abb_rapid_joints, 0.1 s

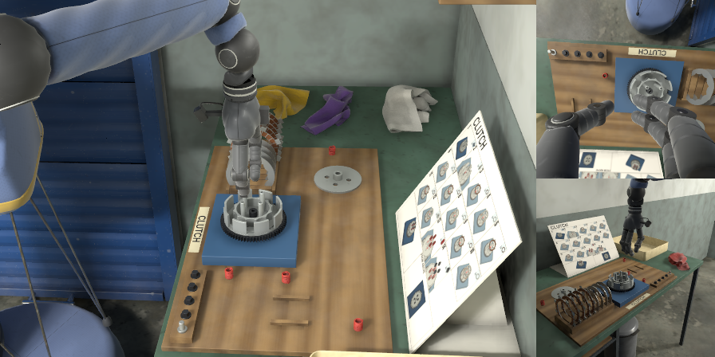R joints 143 55 -133 120 -79 25 69, 626 -401 1005, 1 1 -100, 23 97 1, 29, tips 0 -30 177, 15 21 178, -15 21 178. Torso joints 551. Base. Camera 513 -1602 1805, 11 82 -56, 99 -15 -3
MoveAbsJ [143.1,55.5,-133.3,119.8,-78.9,24.8,69.4], vmax, fine, tool0;
g_MoveTo 28.6;
Set_thumb [0.0,-30.3,177.2];
Set_index [15.2,20.8,178.4];
Set_middle [-15.2,20.8,178.4];
Set_torso [550.8];
Set_base [0.0,0.0,0.0];

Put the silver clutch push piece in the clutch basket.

MoveAbsJ [143.6,56.3,-134.1,119.5,-79.8,24.3,68.2], vmax, fine, tool0;
g_MoveTo 19.2;
Set_thumb [0.0,-26.3,176.1];
Set_index [15.2,15.8,177.5];
Set_middle [-15.2,15.8,177.4];
